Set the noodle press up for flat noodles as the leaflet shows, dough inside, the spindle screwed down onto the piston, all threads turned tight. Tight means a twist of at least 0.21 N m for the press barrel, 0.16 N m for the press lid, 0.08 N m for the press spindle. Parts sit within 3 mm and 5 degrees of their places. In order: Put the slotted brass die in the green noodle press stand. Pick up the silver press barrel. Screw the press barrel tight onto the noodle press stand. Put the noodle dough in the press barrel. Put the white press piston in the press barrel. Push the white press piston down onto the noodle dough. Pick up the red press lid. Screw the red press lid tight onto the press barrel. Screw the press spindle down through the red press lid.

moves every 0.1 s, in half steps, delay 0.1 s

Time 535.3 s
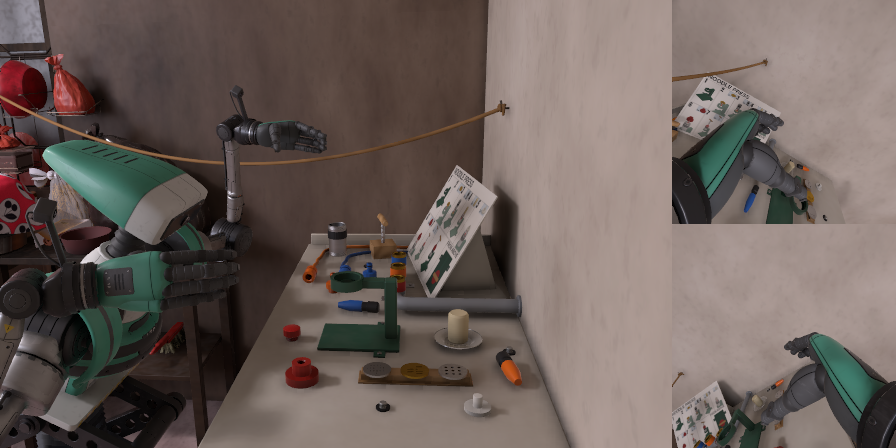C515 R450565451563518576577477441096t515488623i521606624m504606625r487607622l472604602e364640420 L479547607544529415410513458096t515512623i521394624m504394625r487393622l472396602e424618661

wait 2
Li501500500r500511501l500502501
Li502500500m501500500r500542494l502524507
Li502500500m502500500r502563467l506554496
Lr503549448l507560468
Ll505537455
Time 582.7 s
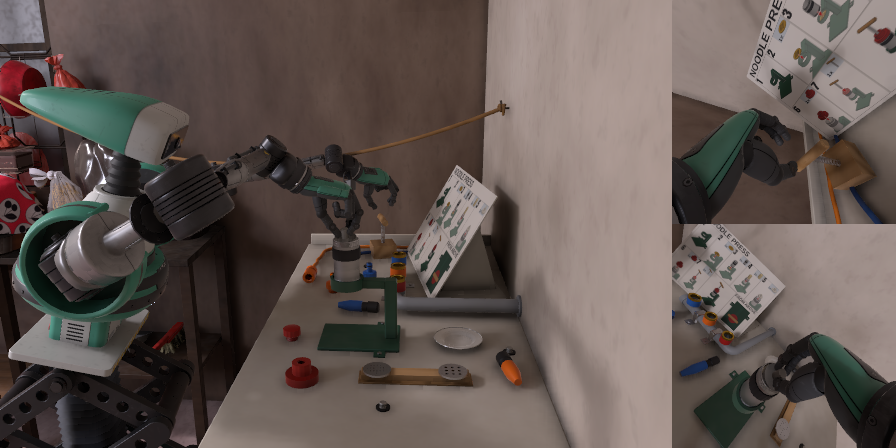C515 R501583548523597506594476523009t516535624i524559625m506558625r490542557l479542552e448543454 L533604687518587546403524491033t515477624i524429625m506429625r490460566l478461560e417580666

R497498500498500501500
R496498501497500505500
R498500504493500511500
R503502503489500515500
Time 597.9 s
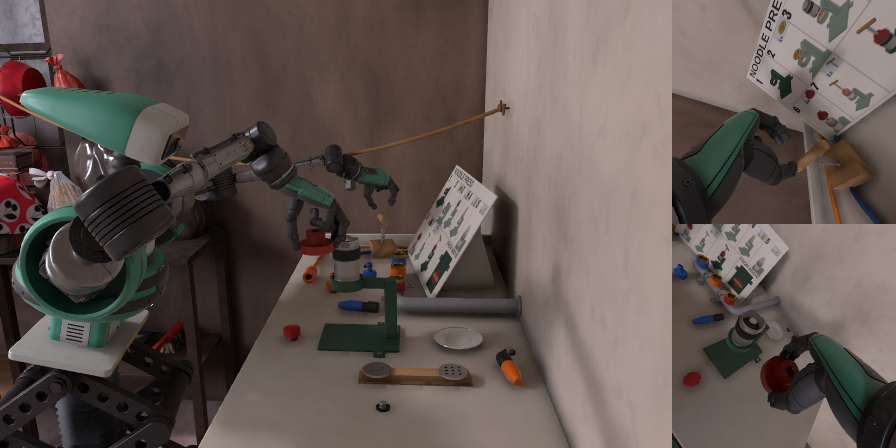C515 R489575526499600500593501536056t515513624i524583625m506583625r490542556l478542551e436541441 L533604687518587546403524491033t515477624i524429625m506429625r490460566l478461560e417580666

R551478598502456499500e559490573
R555516590500462497500
R545538566500472497500
R526540533502484499500
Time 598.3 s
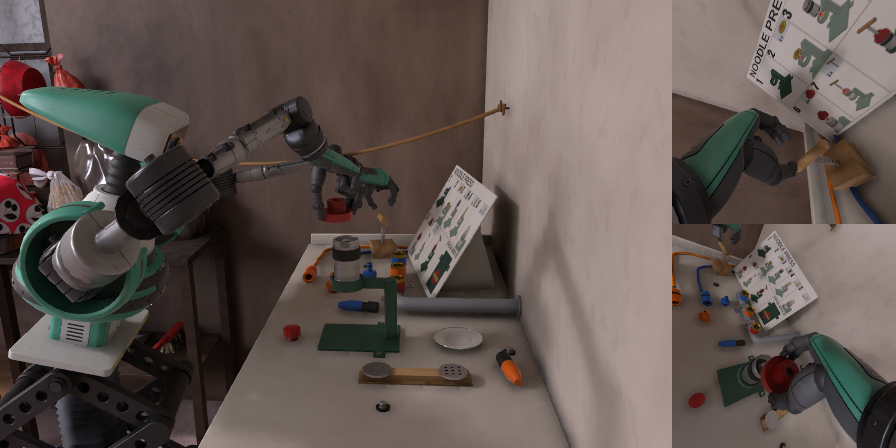C515 R500573546500600500577500564056t514513624i524583625m506583625r490542556l478542551e448541456 L533604687518587546403524491033t515477624i524429625m506429625r490460566l478461560e417580666

R511530509
R502516499
hold
hold
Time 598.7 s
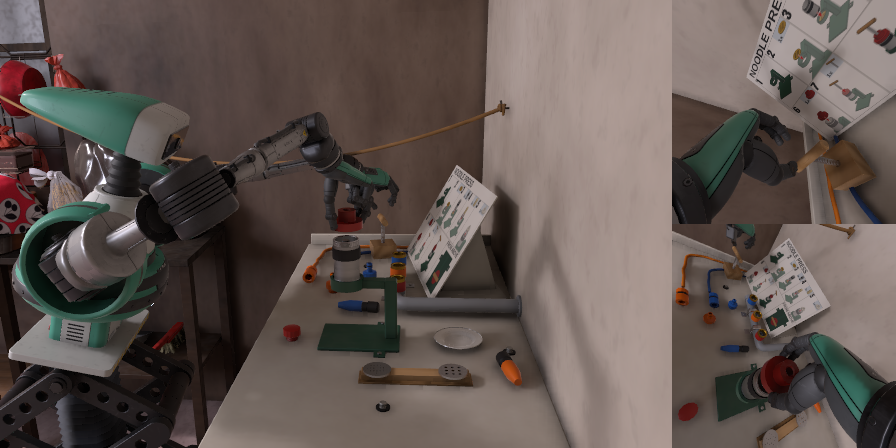C515 R503578549500600500574500567056t514513624i524583625m506583625r490542556l478542551e449543456 L533604687518587546403524491033t515477624i524429625m506429625r490460566l478461560e417580666

hold
hold
hold
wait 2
R496512498
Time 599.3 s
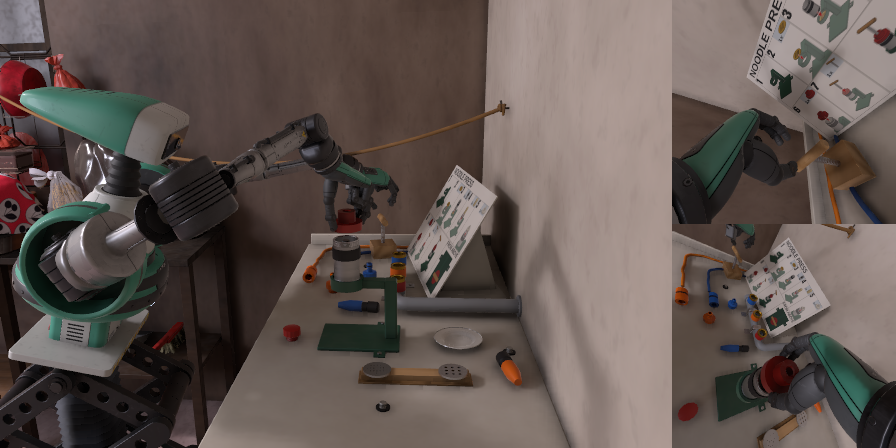C515 R503578549500600500574500567056t514513624i524583625m506583625r490542556l478542551e449543456 L533604687518587546403524491033t515477624i524429625m506429625r490460566l478461560e417580666

R495522497
R495524497
R499518498
R498514501
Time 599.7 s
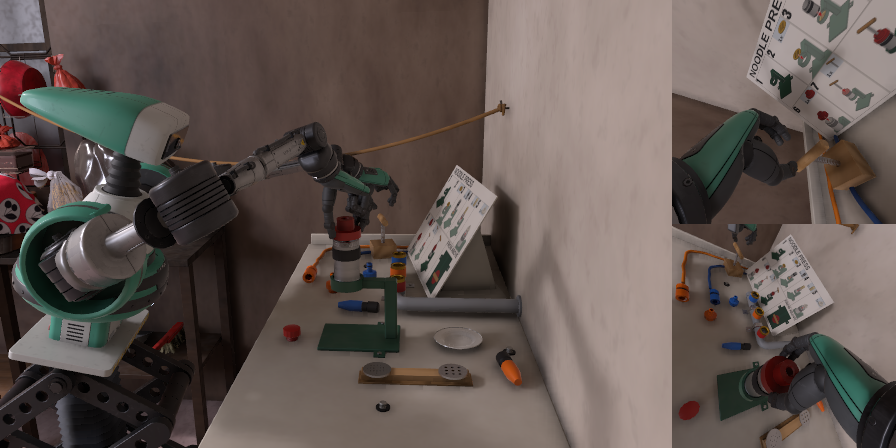C515 R502582548500600500574500567056t514513624i524583625m506583625r490542556l478542551e449545455 L533604687518587546403524491033t515477624i524429625m506429625r490460566l478461560e417580666

R500512500
R499508498
R499506498
Re498496501
